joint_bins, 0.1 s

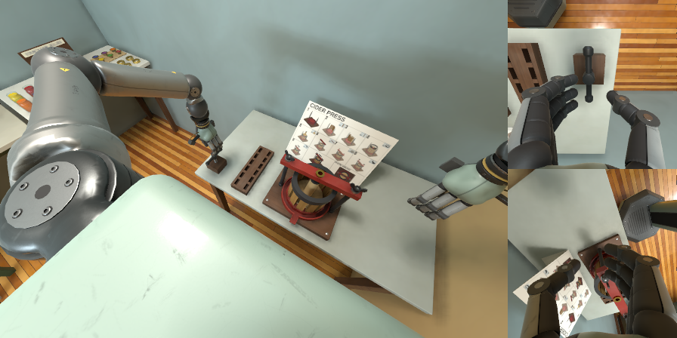R joints 126 45 -125 111 -73 20 -7, 501 -268 371, 0 1 -100, -93 37 1, 36, tips 0 -27 145, 23 26 147, 0 26 146, -23 26 146. L joints 97 71 -125 94 -62 1 18, 455 496 158, 0 0 -100, 8 100 0, 44, tips 0 31 145, 23 -30 147, 0 -30 146, -23 -30 147. Torso joints 848. Base. Camera 114 39 801, 45 28 -85, 52 -85 0

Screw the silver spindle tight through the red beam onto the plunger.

128 128 128 128 128 128 128 72 128 128 128 128 128 128 128 128 128 128 128 128 125 127 128 126 131 127 132 89 128 128 128 128 128 128 128 128 128 128 128 128 128 128 128 128
